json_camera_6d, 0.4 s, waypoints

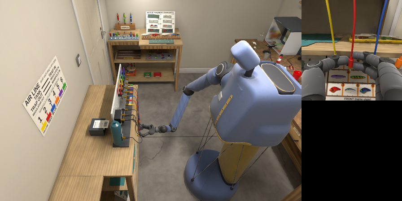R -127 317 1987, -100 8 4, -2 -66 75, 7, tips 0 -18 159, 15 10 160, -15 13 160. Base. Camera 2076, 0 -73 -69
{"arm": {"position": [-0.127, 0.317, 1.987], "rotation": [-0.087, -0.745, -0.661, -0.017, -0.663, 0.749], "gripper": 0.007, "thumb": [0.000, -0.018, 0.159], "index": [0.015, 0.010, 0.160], "middle": [-0.015, 0.013, 0.160]}, "base": [0.000, 0.000, 0.000]}

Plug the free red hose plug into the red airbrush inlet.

{"arm": {"position": [-0.107, 0.311, 1.981], "rotation": [-0.086, -0.746, -0.661, -0.017, -0.662, 0.749], "gripper": 0.000, "thumb": [0.000, 0.001, 0.147], "index": [0.015, -0.006, 0.151], "middle": [-0.015, -0.002, 0.152]}, "base": [0.000, 0.000, 0.000]}
